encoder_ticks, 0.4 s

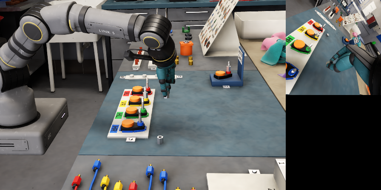R joints 39 43 29 59 17 81 -93, 548 -95 101, 1 -1 -100, 29 96 -1, 3, tips 14 28 104, 13 49 105, 6 38 53. Torso joints 470. Base. Camera 574 -1055 469, -9 93 -37, 100 8 -4
2488,2543,2381,2717,2243,2971,994,3,14,28,104,13,49,105,6,38,53,470,0,0,2048

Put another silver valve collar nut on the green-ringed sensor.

2450,2545,2453,2756,2126,3200,651,0,16,44,99,16,34,99,6,38,53,470,0,0,2048
